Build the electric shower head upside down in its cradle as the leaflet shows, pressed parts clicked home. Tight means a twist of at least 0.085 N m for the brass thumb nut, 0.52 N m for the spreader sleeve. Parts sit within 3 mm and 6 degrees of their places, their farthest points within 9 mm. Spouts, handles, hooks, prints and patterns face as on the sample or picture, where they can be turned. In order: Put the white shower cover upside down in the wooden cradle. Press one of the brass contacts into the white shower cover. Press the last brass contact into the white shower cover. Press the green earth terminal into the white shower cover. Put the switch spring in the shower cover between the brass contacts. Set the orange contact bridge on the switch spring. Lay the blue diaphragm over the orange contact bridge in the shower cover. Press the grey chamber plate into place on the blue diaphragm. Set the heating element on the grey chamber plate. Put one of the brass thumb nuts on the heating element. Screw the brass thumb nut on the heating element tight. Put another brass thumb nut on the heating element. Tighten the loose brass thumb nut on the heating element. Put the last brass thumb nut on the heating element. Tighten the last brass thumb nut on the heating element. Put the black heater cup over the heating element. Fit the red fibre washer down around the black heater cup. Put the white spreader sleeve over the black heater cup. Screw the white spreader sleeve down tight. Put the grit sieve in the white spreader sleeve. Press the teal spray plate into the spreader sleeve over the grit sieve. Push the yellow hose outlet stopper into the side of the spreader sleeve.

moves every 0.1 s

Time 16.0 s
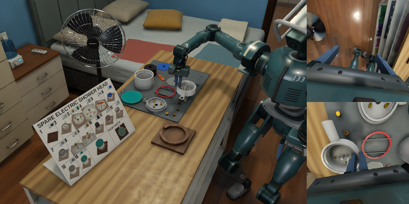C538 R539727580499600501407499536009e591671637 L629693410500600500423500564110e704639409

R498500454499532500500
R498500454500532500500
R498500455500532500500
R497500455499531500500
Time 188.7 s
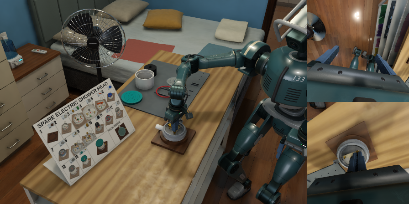C538 R530727493499600501445500416004e552681564 L629693410500600500423500564110e704639409

R500500500500447499500
R500500500500466500500
R500500500
R500500500500498500500
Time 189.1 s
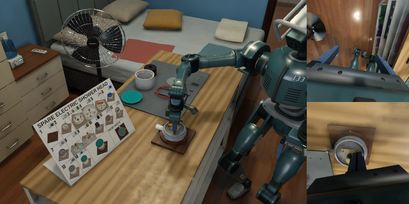C538 R530727493499600501483500402004e552680564 L629693410500600500423500564110e704639409

hold
hold
R500504500
R500506500500503500500
R500505500500518500500
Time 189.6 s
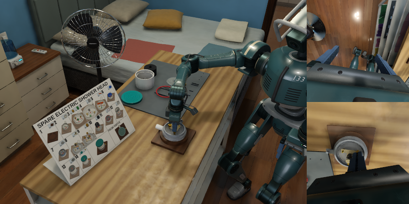C538 R530728493499600500482500402004e552681564 L629693410500600500423500564110e704639409

R500505500500535500500
R500505500500543500500
R500504499500541500500
R500502499500527500500
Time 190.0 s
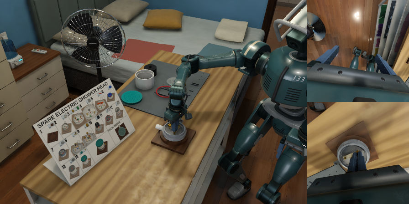C538 R530728493499600500434500425004e552681564 L629693410500600500423500564110e704639409

R500499499500511500516
R500498500
R499498500500500501500
hold
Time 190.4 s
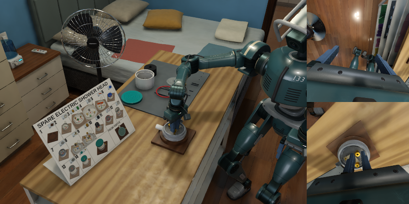C538 R530727493499600501427500432020e552681564 L629693410500600500423500564110e704640409

R500500500
hold
R500502500
R500505500
R500507500
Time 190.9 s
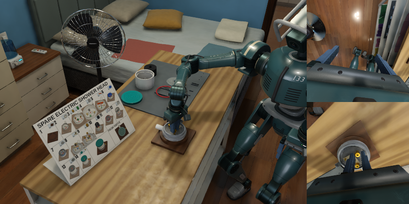C538 R530729493499600501427499432020e552682564 L629693410500600500423500564110e704639409

R500505500
hold
R500501500
R500501500500500500487
hold
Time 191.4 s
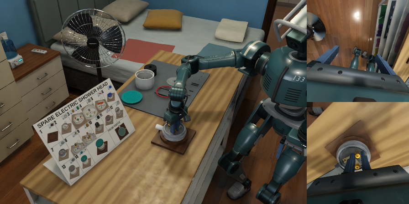C538 R530730493499600501427500432014e552682564 L629693410500600500423500564110e704639409

hold
hold
hold
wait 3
R500500500500512500500
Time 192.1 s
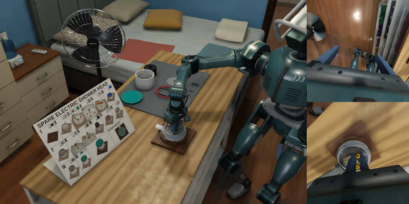C538 R530730493499600501426500433012e552682564 L629693410500600500423500564110e704639409

R500501500500533500500
R500501499500549500500
R499502499500554500500
R499502500499555501500
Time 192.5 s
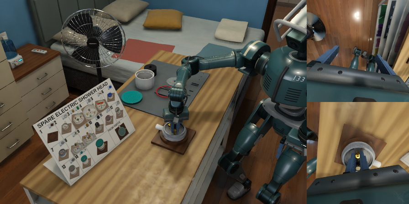C538 R530730493500600501400500494013e552683563 L629693410500600500423500564110e704639409

R499502500499555501500
R499502500500544501500
R499502500501523500500
hold
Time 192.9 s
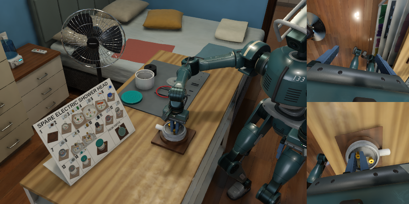C538 R530730492499600501409499543012e552684563 L629693410500600500423500564110e704639409

hold
R500502501500509501500
R500502501500517501500
R500502501500514500500
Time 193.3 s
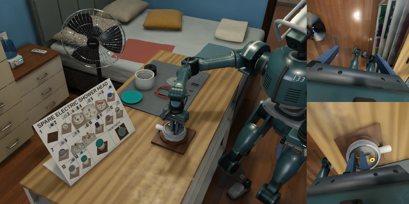C538 R530730493499600501417499555012e552684563 L629693410500600500423500564110e704640409

hold
hold
R500500500500501500510
R500499500500501500508
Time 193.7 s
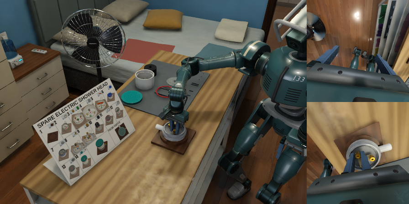C538 R530730493499600501418499557022e552685563 L629693410500600500423500564110e704640409

hold
R500499500500498500500
R500497500500490500500
R500493500500483500500
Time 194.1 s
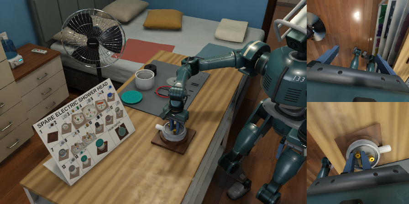C538 R530729493499600501413499550020e552684563 L629693410500600500423500564110e704640409

R500489500500487500500
R500486501
R500481502500498500500
R501478505500498500500
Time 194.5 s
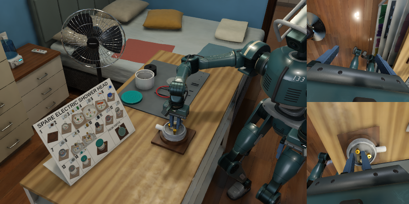C538 R530722493499600500409499541020e552681564 L629693410500600500423500564110e704639409

R503481516500494500500
R505487530501489500507
R508494542501485500500
R510500547500483500500
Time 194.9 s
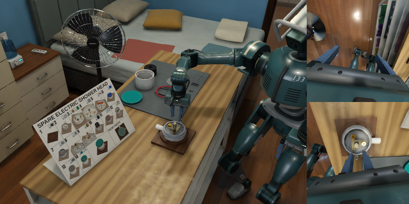C538 R533717507498600501403498525027e551679574 L629693410500600500423500564110e704640409

R510505549500482499500
R510507550500482499500
R510508551501481499500
R510509551501481500500
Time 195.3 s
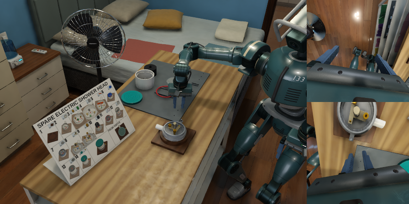C538 R537720528499600501400499498027e556680596 L629693410500600500423500564110e704640409

R510509550500482499500
R510509550500482499500
R510509550500482500500
R510510550501481500500
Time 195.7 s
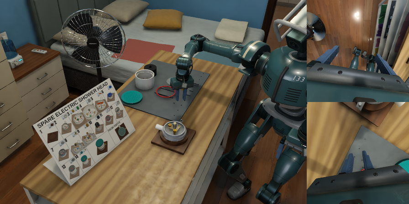C538 R541724549498600500404498472027e567677617 L629693410500600500423500564110e704640409

R510510550501481499500
R510509550501482499500
R510509550500482500500
R509509550500481500500
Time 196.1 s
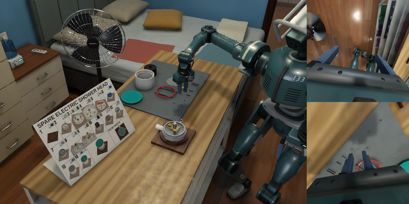C538 R545728571498600501415499447027e584671632 L629693410500600500423500564110e704640409

R509509550500481499500e542485524
R510509550501481499500e541488520
R510510550501481500500e541490517
R510511550500482500500e540488513
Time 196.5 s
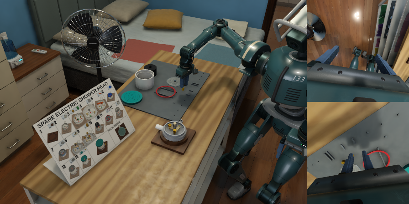C538 R549733592499600501433500426027e602665641 L629693410500600500423500564110e704639409

R509511547500483500500
R509511544501483500500
R507511536501486500500
R505511528500490500500
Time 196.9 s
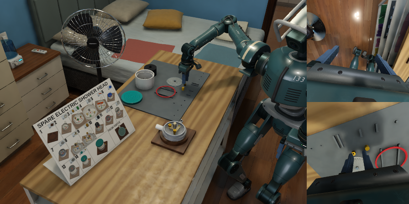C538 R553738609499600501451500413027e615661644 L629693410500600500423500564110e704640409

R503510517500494500500
R502508508500497500500
R500505503
hold
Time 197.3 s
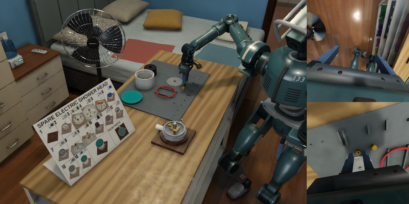C538 R553741613499600500454500411027e617660645 L629693410500600500423500564110e704640409

hold
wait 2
R500505499
R500510499500499500500
R500512500
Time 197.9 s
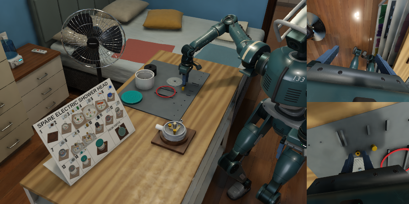C538 R553743612499600500455500411027e616660644 L629693410500600500423500564110e704640409

R500510500
hold
R500502500
hold
R500500500500500500482
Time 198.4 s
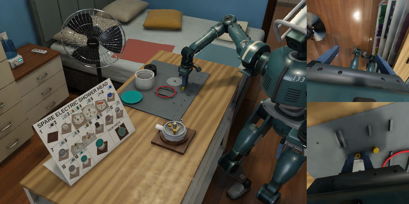C538 R553745613499600501455500411027e615660644 L629693410500600500423500564110e704640409

hold
hold
hold
hold
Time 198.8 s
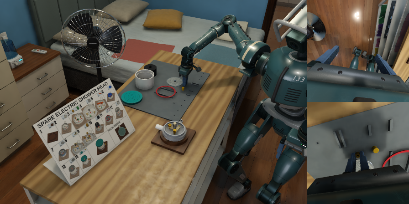C538 R553745612499600501455500411013e615660644 L629693410500600500423500564110e704640409

hold
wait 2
R500495500e503503501
R500489499
R499484492500497500500
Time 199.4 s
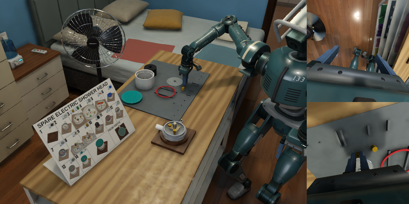C538 R553742612498600501455500410013e616661645 L629693410500600500423500564110e704640409

R497482483500493500500
R495482471500488500500
R494484462500484499500
R493487457500482499500
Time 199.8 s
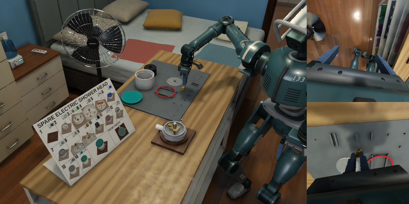C538 R551735599499600501473500404013e611662644 L629693410500600500423500564110e704640409

R493489456500482500500
R493490455500482500500
R493491455500482500500
R493492456500482500500
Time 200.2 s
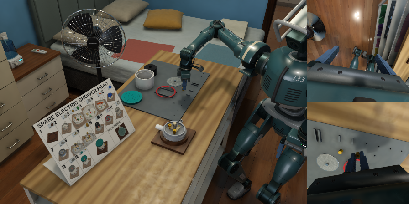C538 R548731580499600501500501400013e596666639 L629693410500600500423500564110e704640409

R493492456500481500500
R493492456500481500500
R492492455499482500500
R492492456499482500500
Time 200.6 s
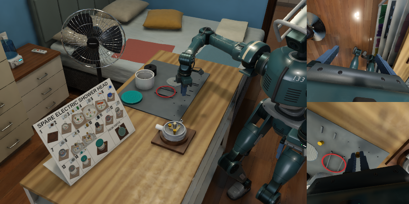C538 R545728563499600501524501403013e580673630 L629693410500600500423500564110e704640409

R493492456500482500500
R493492455500481500500e466510465
R493492455500481500500
R493491456500482500500
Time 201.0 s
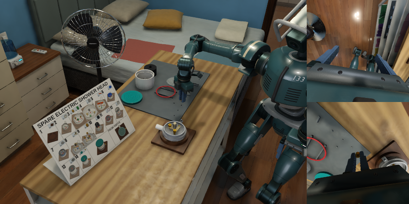C538 R542724542499600500552501415013e566677615 L629693410500600500423500564110e704639409

R493492456500482500500
R493492456500482500500
R493493456500482500500
R493493456500482501500
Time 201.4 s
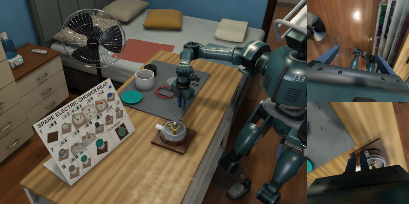C538 R539720523499600501573501432013e557680597 L629693410500600500423500564110e704639409

R493494458500483501500
R494496461500485500500
R495497466500488500500
R495500471499492500500
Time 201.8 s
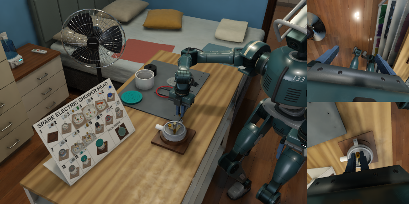C538 R537718508499600501585501448013e552680580 L629693410500600500423500564110e704639409

R496504476499494500500
R498511485500494500500
R499516495500494501500
R500516500500496501500
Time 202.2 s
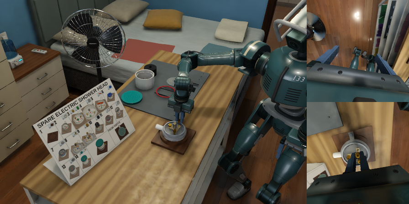C538 R536722502499600501589502455013e552681574 L629693410500600500423500564110e704639409

R500512501499498500500
R500506500
R500502500500499500500
hold
